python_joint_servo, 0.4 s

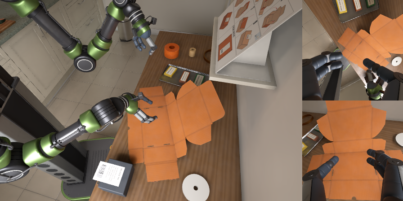R joints -21 -15 121 35 -54 84, 503 -33 179, 74 7 -67, 5 -100 -5, 68, tips 0 -43 145, 12 42 146, -12 42 146. L joints 6 14 129 39 -109 142, 510 191 325, 13 -3 -99, 56 -82 10, 44, tips 0 31 130, 12 -30 130, -12 -30 130. Torso joints 749. Base. Camera 489 -457 812, 2 60 -80, 99 -9 -4
right.servo_j([-0.368, -0.261, 2.107, 0.603, -0.943, 1.459])
right.gripper.move(0.068)
right.move_thumb(0.000, -0.043, 0.145)
right.move_index(0.012, 0.042, 0.146)
right.move_middle(-0.012, 0.042, 0.146)
left.servo_j([0.096, 0.249, 2.259, 0.681, -1.900, 2.473])
left.gripper.move(0.044)
left.move_thumb(0.000, 0.031, 0.130)
left.move_index(0.012, -0.030, 0.130)
left.move_middle(-0.012, -0.030, 0.130)
torso.move(0.749)
base.move(0.000, 0.000, 0.000)

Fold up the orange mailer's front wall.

right.servo_j([-0.220, 0.004, 1.719, 0.590, -1.229, 1.610])
right.gripper.move(0.062)
right.move_thumb(0.000, -0.041, 0.143)
right.move_index(0.012, 0.040, 0.144)
right.move_middle(-0.012, 0.040, 0.144)
left.servo_j([-0.082, 0.005, 2.258, 0.614, -1.946, 2.155])
